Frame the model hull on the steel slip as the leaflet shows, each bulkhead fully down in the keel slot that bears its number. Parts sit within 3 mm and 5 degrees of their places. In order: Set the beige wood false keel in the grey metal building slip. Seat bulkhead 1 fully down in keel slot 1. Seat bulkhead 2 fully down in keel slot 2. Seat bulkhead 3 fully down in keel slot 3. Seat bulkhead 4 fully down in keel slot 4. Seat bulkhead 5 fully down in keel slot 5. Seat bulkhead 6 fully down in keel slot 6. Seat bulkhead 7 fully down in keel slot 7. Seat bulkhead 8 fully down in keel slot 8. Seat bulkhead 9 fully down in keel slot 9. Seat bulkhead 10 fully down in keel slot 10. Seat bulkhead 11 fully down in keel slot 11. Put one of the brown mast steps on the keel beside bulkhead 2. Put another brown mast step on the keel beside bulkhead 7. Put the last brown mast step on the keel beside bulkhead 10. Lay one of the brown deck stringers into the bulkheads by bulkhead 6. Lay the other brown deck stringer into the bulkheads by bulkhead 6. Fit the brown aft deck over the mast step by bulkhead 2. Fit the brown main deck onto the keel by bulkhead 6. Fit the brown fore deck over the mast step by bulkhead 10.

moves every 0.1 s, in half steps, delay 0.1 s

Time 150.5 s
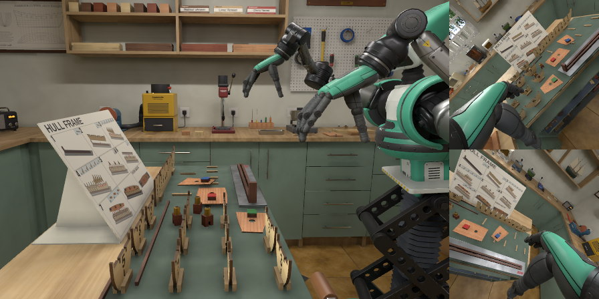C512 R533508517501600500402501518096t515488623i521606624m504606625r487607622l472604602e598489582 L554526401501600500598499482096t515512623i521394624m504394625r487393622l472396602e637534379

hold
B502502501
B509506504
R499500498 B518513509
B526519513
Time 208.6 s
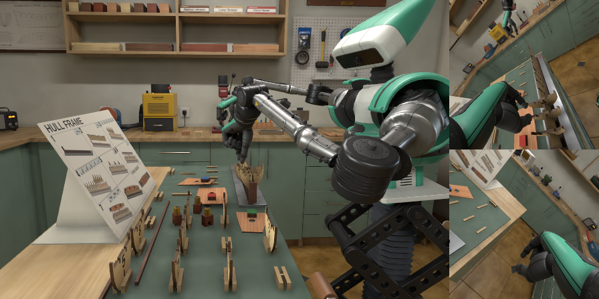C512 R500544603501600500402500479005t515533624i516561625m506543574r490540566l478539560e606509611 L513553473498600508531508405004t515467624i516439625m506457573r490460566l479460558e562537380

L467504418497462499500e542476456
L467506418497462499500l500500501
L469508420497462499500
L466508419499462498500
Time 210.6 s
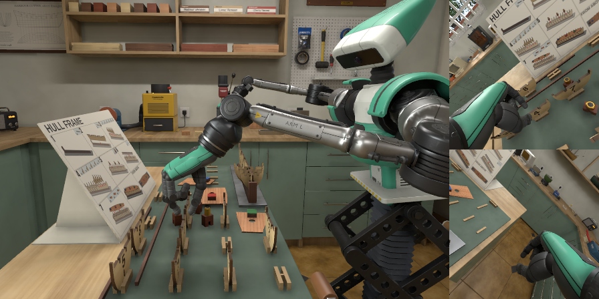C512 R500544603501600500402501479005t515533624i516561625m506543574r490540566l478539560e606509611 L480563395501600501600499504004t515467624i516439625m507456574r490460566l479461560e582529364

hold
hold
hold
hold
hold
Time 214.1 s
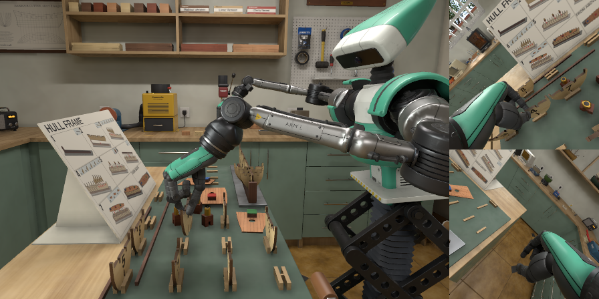C512 R500544603501600500402501479005t515533624i516561625m506543574r490540566l478539560e606509611 L482562399500600500600500497000t515461624i516446625m507456565r490459558l479459553e583528364

L532468585501536502500m500499498r499499499
L534472591501540502500
L534472591501540502500
L534474591503540501500i502511496r500498499
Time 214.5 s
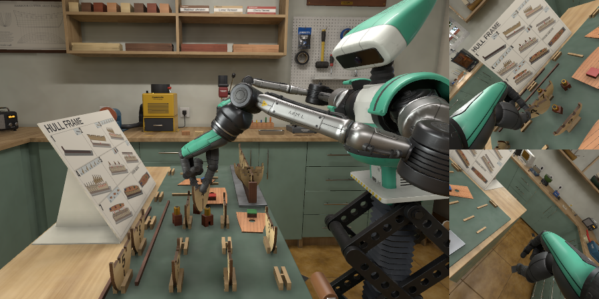C512 R500544603501600500402501479005t515533624i516561625m506543574r490540566l478539560e606509611 L489555418499600500595501469000t515461624i516446625m507455563r490459557l478459551e581528365

L534472588503538501500e479502512
L534474591503540501500e474504515
L534472588501540502500e469504519
L536476590503540501500e464508522
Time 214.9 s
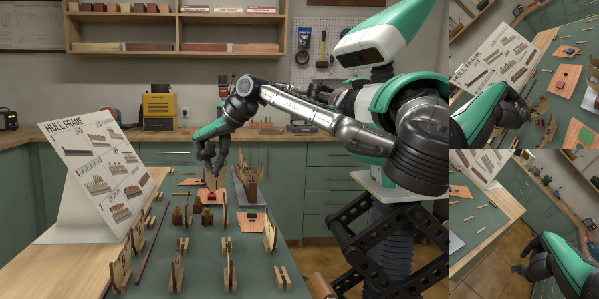C512 R500544603501600500402500479005t515533624i516561625m506543574r490540566l478539560e606509611 L496550436498600502583503444000t515461624i517446625m507455563r490457556l478459551e576529367

L533472589503538501500e462508526
L533474589503538501500e457508532
L533474589503540501500e455506536
L534480591503540501500
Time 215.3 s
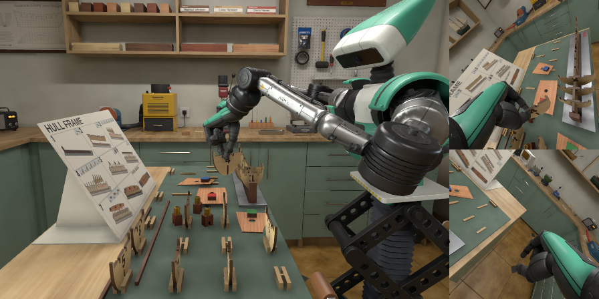C512 R500544603500600500402500479005t515533624i516561625m506543574r490540566l478539560e606509611 L501546451498600504568504427000t515461624i517446625m507455563r490457556l478459551e570530372

L533482589503538501500
L533488589503538501500
L533496589503540501500
L533500589503540501500
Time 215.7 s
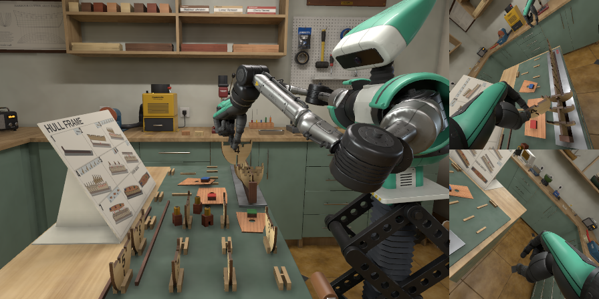C512 R500544603501600500402501479005t515533624i516561625m506543574r490540566l478539560e606509611 L509543472499600506542506410000t515461624i517446625m507455563r490457556l478459551e558533383

L532504588503538501500
L531506583502536499500
L527508571502532499500
L520512554503524501500
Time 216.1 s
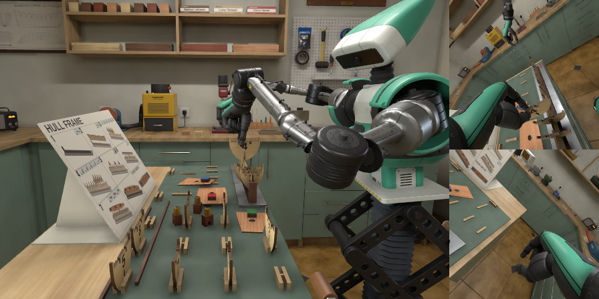C512 R500544603501600500402501479005t515533624i516561625m506543574r490540566l478539560e606509611 L514543486501600507521506402000t515461624i517446625m507455563r490457556l478459551e552534392

L511514534503514501500
L505514514
L501508502
L502504499
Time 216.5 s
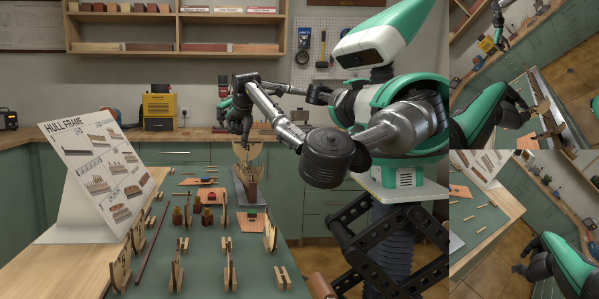C512 R500544603501600500402501479005t515533624i516561625m506543574r490540566l478539560e606509611 L516546492501600508512507401000t515461624i517446625m507455563r490457556l478459551e550536397

hold
hold
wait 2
L499502498497502499500
L499506498496502501500
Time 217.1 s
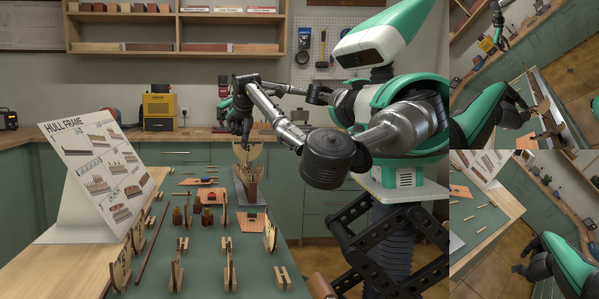C512 R500544603501600500402501479005t515533624i516561625m506543574r490540566l478539560e606509611 L517546492501600508512508401000t515461624i517446625m507455563r490457556l478459551e550536397

L502512499496502501500
L502518499496502501500
L500526500t503488496
L500530500
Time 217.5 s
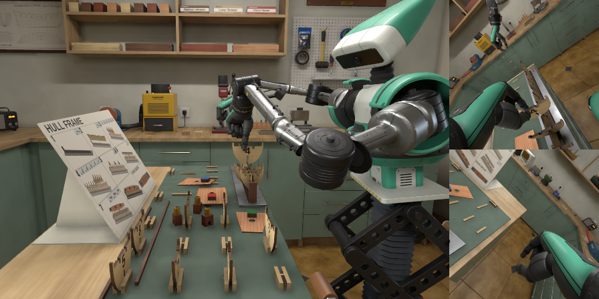C512 R500544603501600500402501479005t515533624i516561625m506543574r490540566l478539560e606509611 L517549492501600505511505401000t515461624i517446625m507455563r490457556l478459551e550537398

L500528500e507506493
L502522499
L500516500
L502516499
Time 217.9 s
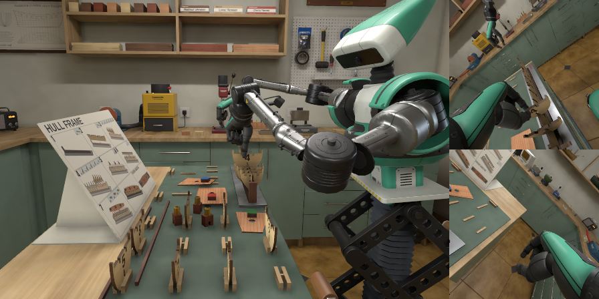C512 R500544603500600500402500479005t515533624i516561625m506543574r490540566l478539560e606509611 L516554492501600504511504401000t516461624i517446625m507455563r490457556l478459551e551538397

L500518500
L500526500
L500530500
L502530499
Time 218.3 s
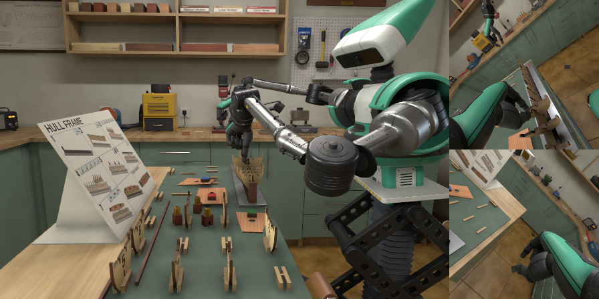C512 R500544603501600500402501479005t515533624i516561625m506543574r490540566l478539560e606509611 L516559492501600504511504401000t516461624i517446625m507455563r490457556l478459551e552541396

L502520499
L500512500
L500504500
hold
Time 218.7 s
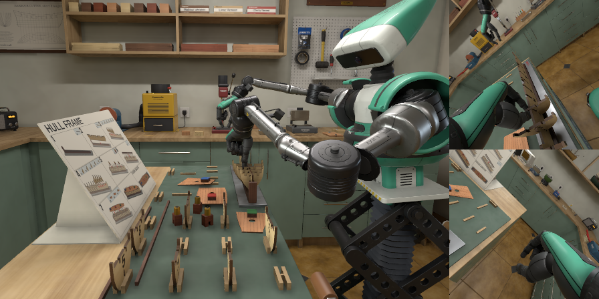C512 R500544603501600500402501479005t515533624i516561625m506543574r490540566l478539560e606509611 L516563492501600505511504401000t516461624i517446625m507455563r490457556l478459551e553542396

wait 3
Lt501494498i501506498
Lt500501500i500501500
Li500499500
Lt500501500i500498500
Lt501502500i500498500
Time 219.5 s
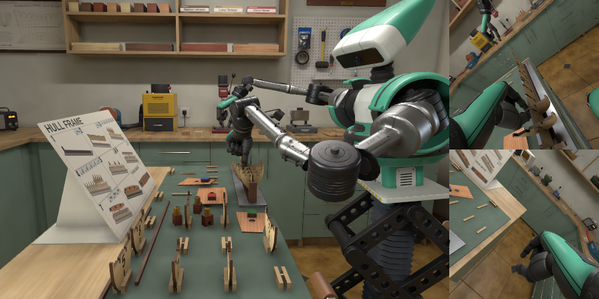C512 R500544603501600500402501479005t515533624i516561625m506543574r490540566l478539560e606509611 L517563492501600504511504401000t515463624i516445626m507455563r490457556l478459551e553542396

Lt500503500i499497500
L500500500t500504500i499497500
Lt500502500i500496500m500502503r500502503l500500503
Lt500501500i500497500m500501504r500503504l500501503
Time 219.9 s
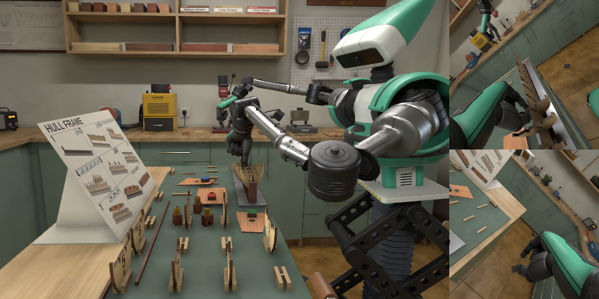C512 R500544603501600500402501479005t515533624i516561625m506543574r490540566l478539560e606509611 L517563492501600504511504401002t515465624i516442626m507455563r490457556l478459551e553542396

Lt500501500m500501507r500501505l501502506
L500494500m500500506r500501503
L501484497r500500502l500500503
L495470489500496500500m499500502r500500502l500500502
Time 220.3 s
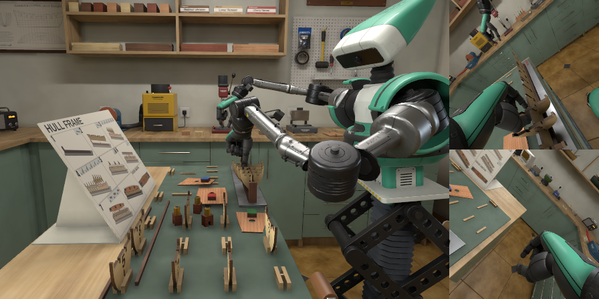C512 R500544603501600500402501479005t515533624i516561625m506543574r490540566l478539560e606509611 L517562492501600504511504401004t515467624i516439626m507457571r490459562l479461557e553542396

L489456474500490500500m499500502r500500502
L477456450500482500500m500500502r500500502
L468464425500474500500m500500502r500500502l500500501
L459480406499468498500r500500502
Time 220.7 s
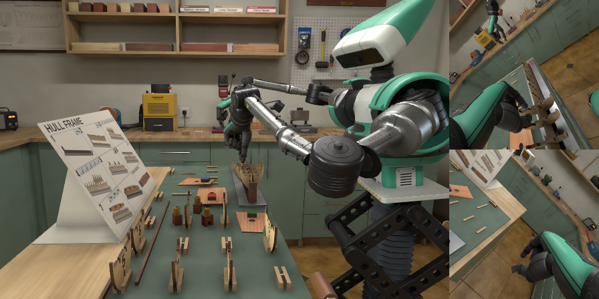C512 R500544603501600500402500479005t515533624i516561625m506543574r490540566l478539560e606509611 L514556487501600504517504402004t515467624i516439626m506457573r490459564l479461559e553539393

L455492397497466499500
L453500394498464501500
L453504394498464501500e546482444
L452506392499464498500
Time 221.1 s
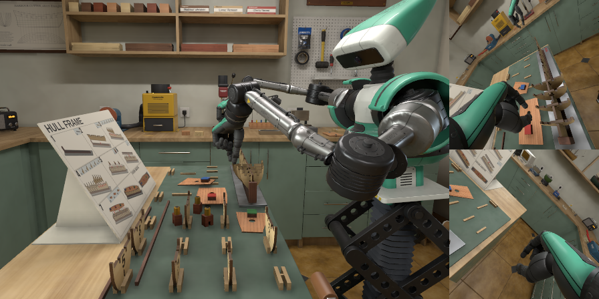C512 R500544603501600500402500479005t515533624i516561625m506543574r490540566l478539560e606509611 L505553468500600504539503408004t515467624i516439626m506457574r490460566l478461559e561536382

L452506392499464498500
L453508394498464501500
L453508394498464501500
L453508394497464499500
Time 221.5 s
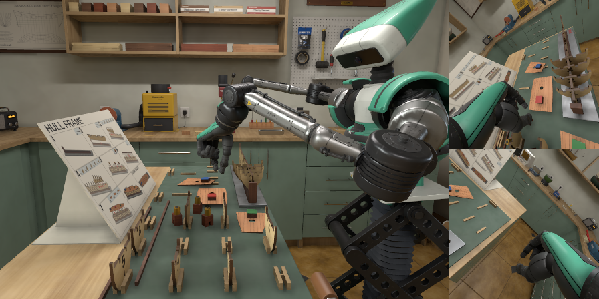C512 R500544603501600500402500479005t515533624i516561625m506543574r490540566l478539560e606509611 L496555446500600503561503421004t515467624i516439626m506457574r490460566l478461559e570533373

L452508392497464499500
L452506392497464499500
L452506392498464501500
L453506394500464500500
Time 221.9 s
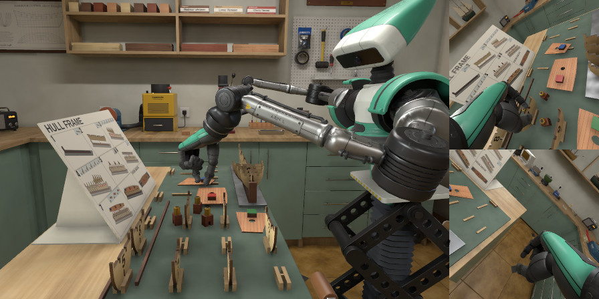C512 R500544603501600500402500479005t515533624i516561625m506543574r490540566l478539560e606509611 L486556425500600502578502438004t515467624i516439626m506457574r490460566l478461559e575531369

L453508394500464500500e505488494
L453508394497464499500
L451506395497464499500
L451508395497464499500
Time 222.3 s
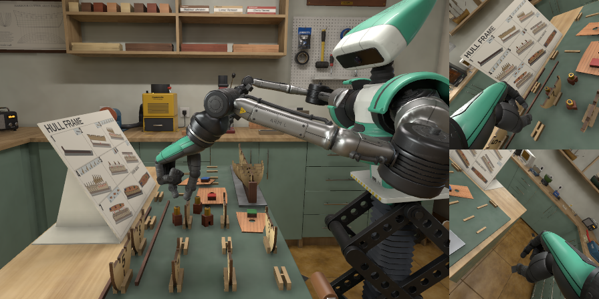C512 R500544603501600500402500479005t515533624i516561625m506543574r490540566l478539560e606509611 L475558401500600501593501462004t515467624i516439626m506457574r490460566l478461560e575530368

L450506393498464501500
L451508395498464501500
L453506397499464498500
L458510408499468498500
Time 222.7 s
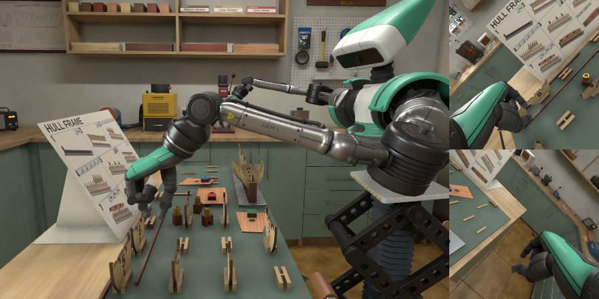C512 R500544603501600500402500479005t515533624i516561625m506543574r490540566l478539560e606509611 L467560382500600501599500483004t515467624i516439626m506457574r490460566l478461560e572530370

L464514423497472499500
L475518447497480502500
L485516471
L495510489498496501500
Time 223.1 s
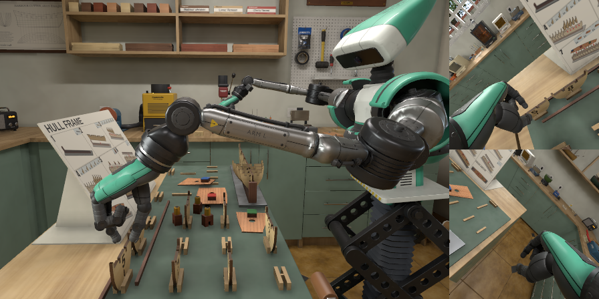C512 R500544603501600500402501479005t515533624i516561625m506543574r490540566l478539560e606509611 L459563366501600501600499502004t515467624i516439626m506457574r490460566l478461560e565529375

L497504499
hold
hold
hold
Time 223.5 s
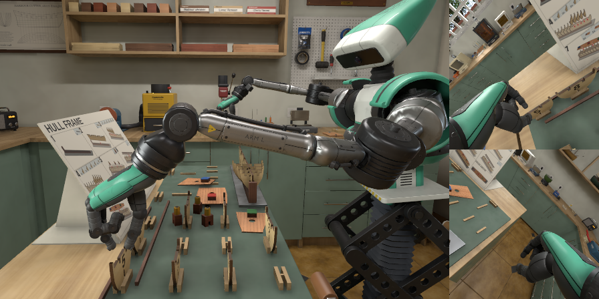C512 R500544603501600500402500479005t515533624i516561625m506543574r490540566l478539560e606509611 L458564365501600501600499504004t515467624i516439626m506457574r490460566l478461560e564529376

L502500499
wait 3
L500504500
L497510499
L497520499
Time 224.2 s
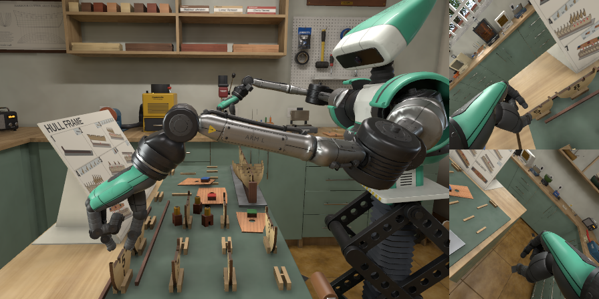C512 R500544603501600500402501479005t515533624i516561625m506543574r490540566l478539560e606509611 L459565365501600500600499504004t515467624i516439626m506457574r490460566l478461560e565529376

L499526498499500503500
L501526497
L502518499
hold
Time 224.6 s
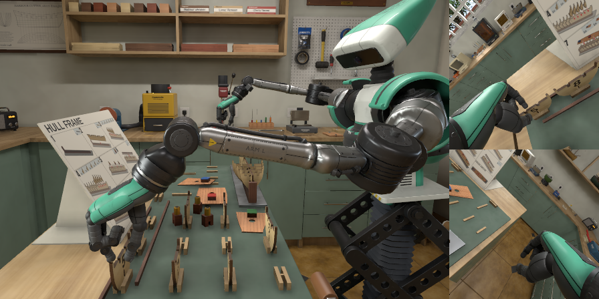C512 R500544603501600500402501479005t515533624i516561625m506543574r490540566l478539560e606509611 L458570364500600500600500504004t515467624i516439626m506457574r490460566l478461560e565531376

L501502502
L500500500
hold
hold
Lt500496500i500506500
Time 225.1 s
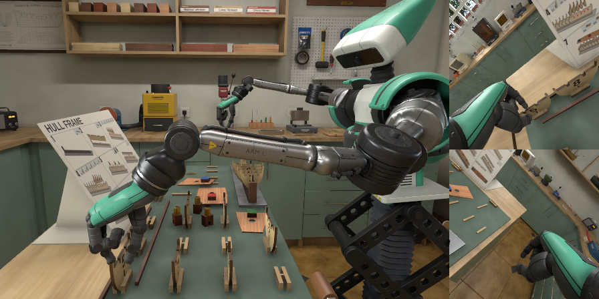C512 R500544603501600500402501479005t515533624i516561625m506543574r490540566l478539560e606509611 L458570365500600500600500504004t515467624i516439626m506457574r490460566l478461560e565531376

hold
Lt500496500i501506500
Lt500496500i501506499
Lt500496500
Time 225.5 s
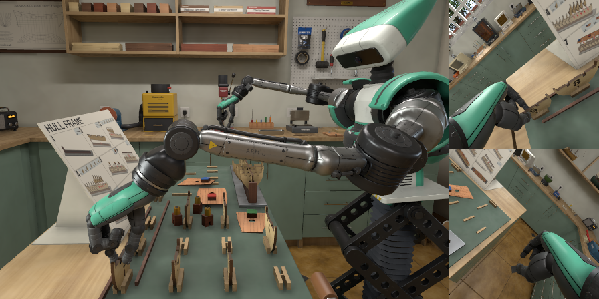C512 R500544603501600500402501479005t515533624i516561625m506543574r490540566l478539560e606509611 L458570365500600500600500504000t515463624i516445626m506457574r490460566l478461560e565531376

Lt500498499
Lt500493497i501508497m500500498r500500499l501500499
Lt501489495i502513495m500500497r500500497l501500497
L500498500t501488496i502513495m500500497
L500492500t501488496m500500497r500500497l501500497
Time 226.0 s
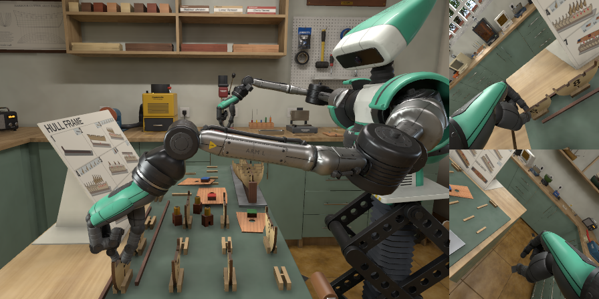C512 R500544603501600500402501479005t515533624i516561625m506543574r490540566l478539560e606509611 L458570365500600500600500504000t515462624i516447625m506457572r490460564l479461558e565531376

L501482502m500500497r500500497
L503468505500502500500m500500497l500500498
L508458519500506500500m500500497r500500497l500500498e508482490
L517452539500514500500
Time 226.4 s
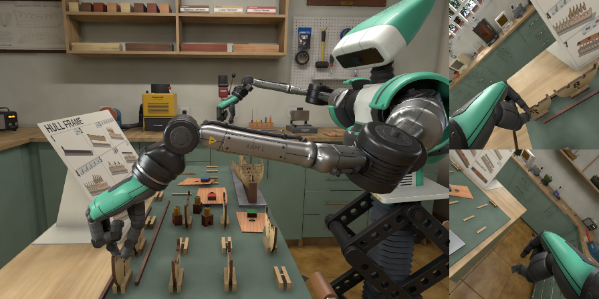C512 R500544603501600500402501479005t515533624i516561625m506543574r490540566l478539560e606509611 L458567365500600500600500504000t515462624i516447625m506456569r490460561l479460555e565530376

L528454565500520500500m500500497r500499497l500499498
L538460586501526502500
L543466597503530501500m500500497l500499498
L545470603502534499500m500499498r499499499
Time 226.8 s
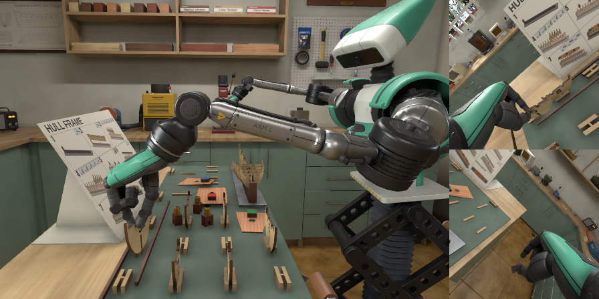C512 R500544603501600500402501479005t515533624i516561625m506543574r490540566l478539560e606509611 L463558377499600500600501492000t515462624i516447625m506456565r490459558l479460553e570528372

L543470604502534499500
L544470606502534499500
L544472606503534501500r500499499l500499499
L544476606503534501500
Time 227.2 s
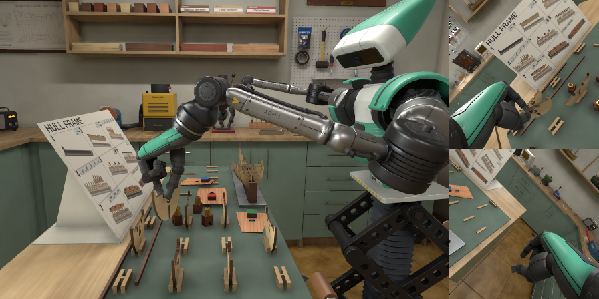C512 R500544603501600500402501479005t515533624i516561625m506543574r490540566l478539560e606509611 L472552397499600500595501469000t515462624i516447625m506455563r490458557l478459551e573529369

L544480606503534501500e498498501
L545484607503534501500
L545486607502534499500
L546488609502534499500
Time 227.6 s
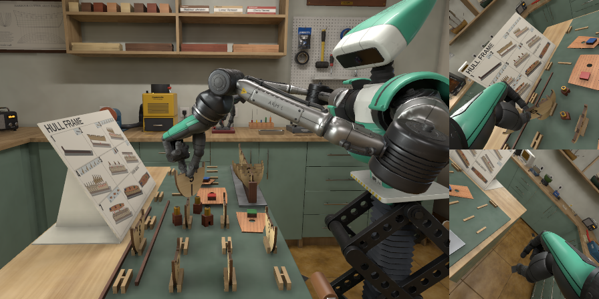C512 R500544603501600500402501479005t515533624i516561625m506543574r490540566l478539560e606509611 L481548418498600502586503448000t515462624i516447625m506455563r490458556l478458551e573528369

L545486607503534501500
L544486606503534501500
L544488606503534501500
L545488607502534499500e462506533
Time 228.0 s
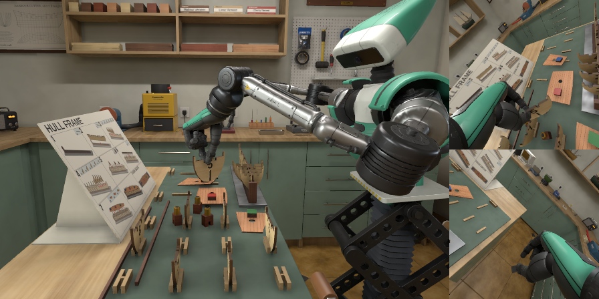C512 R500544603501600500402501479005t515533624i516561625m506543574r490540566l478539560e606509611 L490546439498600503571503430000t515462624i516447625m506455563r490458556l478458551e569530373

L545488607502534499500e460504537
L545488607502534499500e458502541
L544488606503534501500
L544490606503534501500
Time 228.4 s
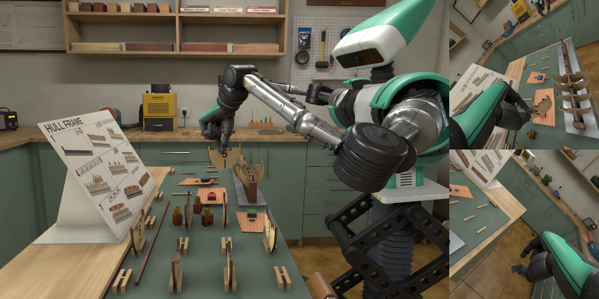C512 R500544603501600500402501479005t515533624i516561625m506543574r490540566l478539560e606509611 L499543460499600504553504415000t515462624i516447625m506455563r490458556l478458551e561532380

L544494606503534501500
L545498607502534499500
L543502604502532499500
L542506600502530499500
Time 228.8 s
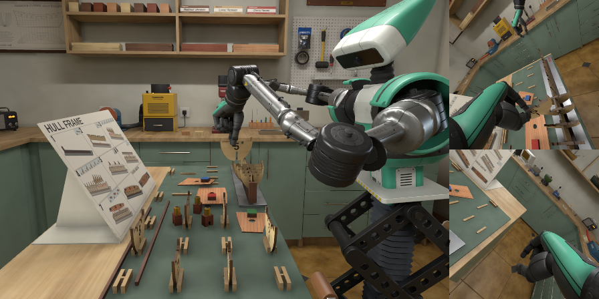C512 R500544603501600500402501479005t515533624i516561625m506543574r490540566l478539560e606509611 L508542482500600505532505405000t515462624i516447625m506455563r490458556l478458551e552533392

L535510585503526501500
L528514565501520502500
L517514539501514502500
L507512517
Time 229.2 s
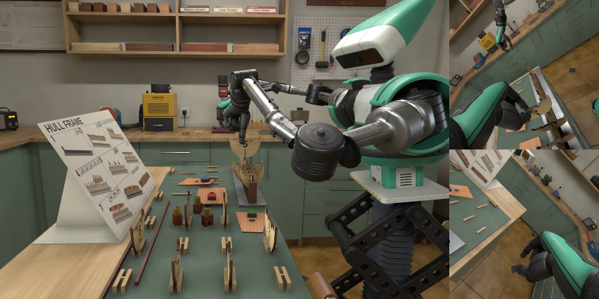C512 R500544603501600500402501479005t515533624i516561625m506543574r490540566l478539560e606509611 L515544499501600506514506401000t515462624i516447625m506455563r490458556l478458551e546534404

L502508503
hold
hold
hold
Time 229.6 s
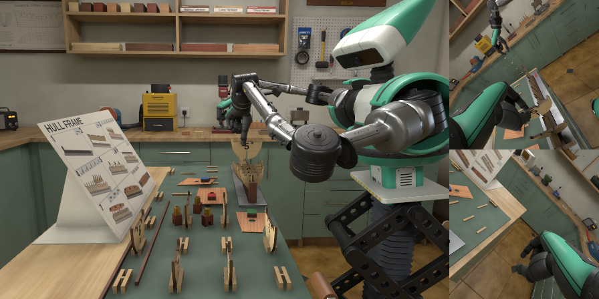C512 R500544603501600500402501479005t515533624i516561625m506543574r490540566l478539560e606509611 L516546501501600506511506401000t515462624i516447625m506455563r490458556l478458551e546535405

Lt502488496i502511496r500499500
hold
hold
L500502500
L498506501497500499500
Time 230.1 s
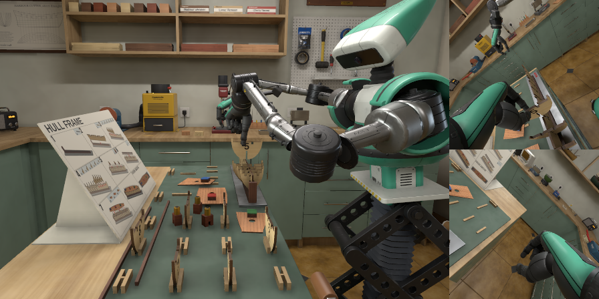C512 R500544603501600500402501479005t515533624i516561625m506543574r490540566l478539560e606509611 L516546501501600506511506401000t515462624i517447626m506455563r490457556l478458551e546535405

L498514501
L498520501
L500528500e504506492
L502532499
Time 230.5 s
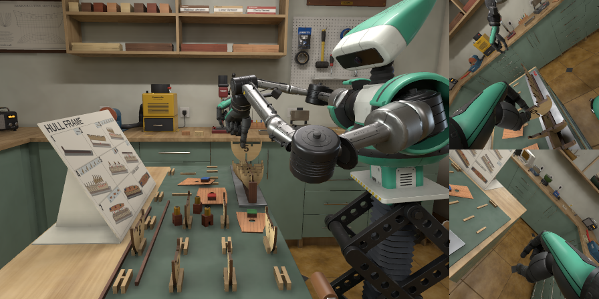C512 R500544603501600500402501479005t515533624i516561625m506543574r490540566l478539560e606509611 L516549501502600505511505401000t515462624i517447626m506455563r490457556l478458551e547537405

L502526499
L500520500
L500516500
L500516500
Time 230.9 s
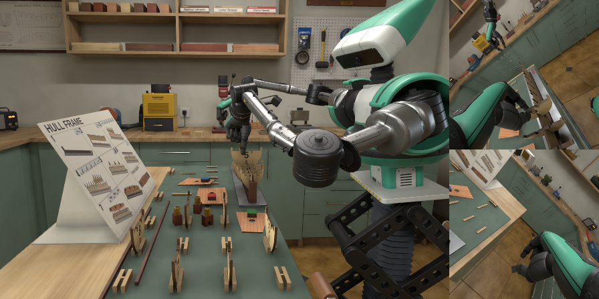C512 R500544603501600500402501479005t515533624i516561625m506543574r490540566l478539560e606509611 L516554501502600505511505401000t515462624i517447626m506455563r490457556l478458551e547538404

L500520500
L500526500
L502530499
L502530499
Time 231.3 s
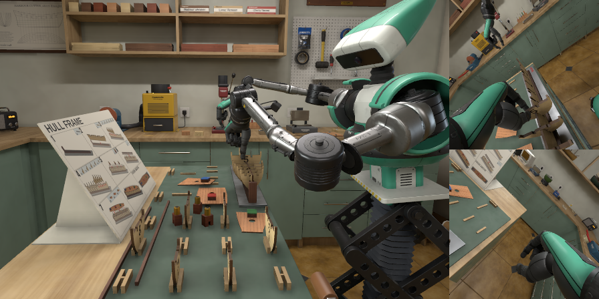C512 R500544603501600500402501479005t515533624i516561625m506543574r490540566l478539560e606509611 L516558501502600505511505401000t515462624i517447626m506455563r490457556l478458551e548540404

L500522500
L500512500
L500504500
hold
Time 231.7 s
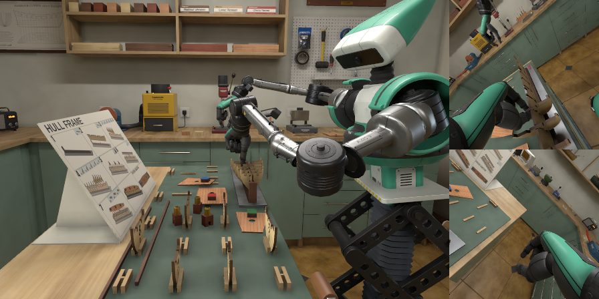C512 R500544603501600500402501479005t515533624i516561625m506543574r490540566l478539560e606509611 L516562501502600505511505401000t515462624i517447626m506455563r490457556l478458551e549542403

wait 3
Lt502494498i501506498
Lt500501500i500501500
Li500499500
Lt500501500i500498500
Lt500502500i500498500
Lt500503500i499497500
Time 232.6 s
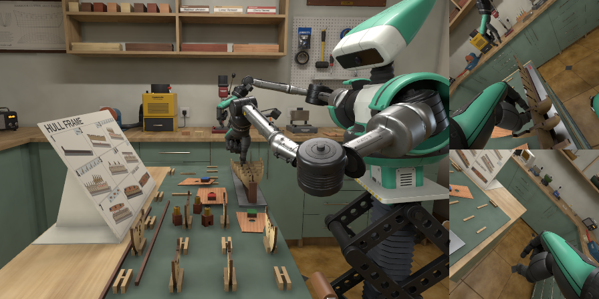C512 R500544603501600500402501479005t515533624i516561625m506543574r490540566l478539560e606509611 L516563501502600505511505401000t515464624i517445626m506455563r490457556l478458551e549542403

Lt500503500i499497500
Li499495500m500501504r500500503l500501501
Lr500503506l501502505
Lm500502505r500501504l500501504
